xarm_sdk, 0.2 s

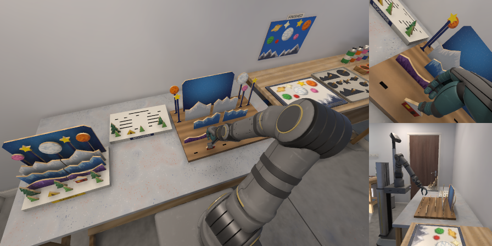R 421 -132 93, 0 0 -100, 100 0 0, 17, tips 13 24 105, 18 54 105, 3 54 105. Base. Head -18 49. Camera 13 134 760, 62 -20 -75, -31 -95 0
arm.set_servo_cartesian([420.8, -132.2, 92.9, 179.8, -0.2, 90.0])
arm.set_gripper_position(179)
arm.move_thumb(12.6, 24.1, 105.0)
arm.move_index(17.7, 53.8, 104.9)
arm.move_middle(2.9, 53.5, 105.1)
base.move(0.0, 0.0, 0.0)
head.move(-18.0, 49.0)

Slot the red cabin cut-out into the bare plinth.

arm.set_servo_cartesian([417.0, -135.3, 85.5, 179.8, -0.1, 90.0])
arm.set_gripper_position(184)
arm.move_thumb(12.6, 23.9, 105.0)
arm.move_index(17.7, 53.9, 104.8)
arm.move_middle(2.9, 54.2, 105.1)
